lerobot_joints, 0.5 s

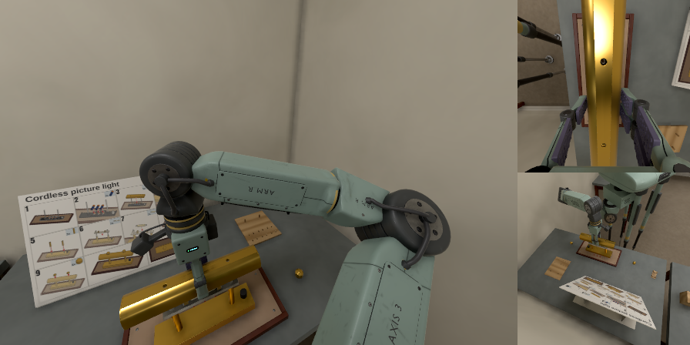R joints 42 112 -55 128 -51 102 -24, 476 149 172, 1 0 -100, 86 51 0, 51. Torso joints 614. Base. Camera 248 7 518, 91 7 -41, 8 -100 0
{"j1.pos": 42.4, "j2.pos": 111.6, "j3.pos": -54.7, "j4.pos": 127.8, "j5.pos": -51.1, "j6.pos": 101.7, "j7.pos": -24.3, "grip.pos": 43, "t1.pos": 614.5, "forward.pos": 0.0, "left.pos": 0.0, "turn_left.pos": 0.0}

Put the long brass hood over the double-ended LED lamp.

{"j1.pos": 42.7, "j2.pos": 109.6, "j3.pos": -57.9, "j4.pos": 131.4, "j5.pos": -54.0, "j6.pos": 99.0, "j7.pos": -23.4, "grip.pos": 35, "t1.pos": 614.6, "forward.pos": 0.0, "left.pos": 0.0, "turn_left.pos": 0.0}
